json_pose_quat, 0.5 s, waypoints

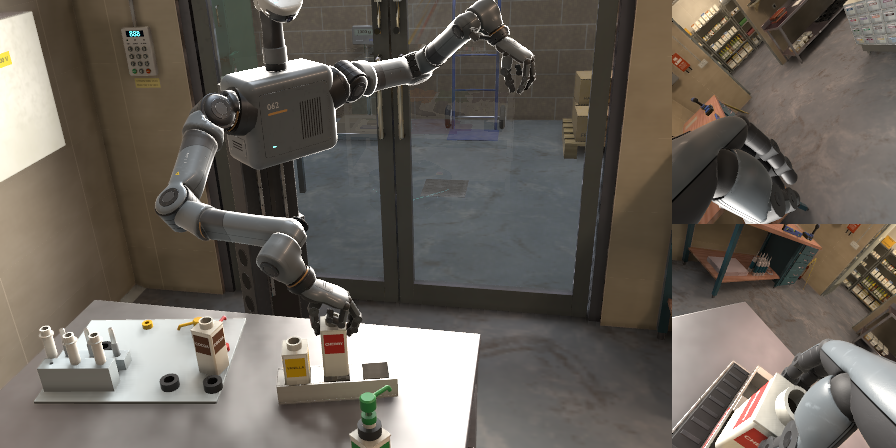R 635 -253 1046, -2 0 -100, 56 83 -1, 50, tips 17 11 124, 26 78 125, 6 78 125, -13 42 56. L 427 538 1379, 0 0 -100, -90 -44 0, 5, tips 17 -36 124, 24 -57 125, 6 -57 125, -13 -40 67. Base. Camera 1709 -929 1906, -75 49 -43, 57 82 -7
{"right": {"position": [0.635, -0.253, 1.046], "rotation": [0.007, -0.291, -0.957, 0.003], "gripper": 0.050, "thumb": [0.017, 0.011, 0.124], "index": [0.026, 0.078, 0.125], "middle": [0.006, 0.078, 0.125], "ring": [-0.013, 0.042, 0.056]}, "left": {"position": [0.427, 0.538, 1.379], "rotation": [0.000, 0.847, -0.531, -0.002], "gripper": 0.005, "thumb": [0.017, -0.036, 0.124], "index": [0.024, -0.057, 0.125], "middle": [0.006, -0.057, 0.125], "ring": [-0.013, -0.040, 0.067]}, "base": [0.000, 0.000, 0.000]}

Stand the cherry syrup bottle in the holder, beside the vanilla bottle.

{"right": {"position": [0.634, -0.253, 1.033], "rotation": [0.007, -0.287, -0.958, -0.001], "gripper": 0.035, "thumb": [0.019, 0.040, 0.119], "index": [0.025, 0.065, 0.123], "middle": [0.006, 0.062, 0.121]}, "left": {"position": [0.426, 0.538, 1.379], "rotation": [0.000, 0.848, -0.531, -0.003], "middle": [0.006, -0.058, 0.125], "ring": [-0.013, -0.041, 0.067]}}
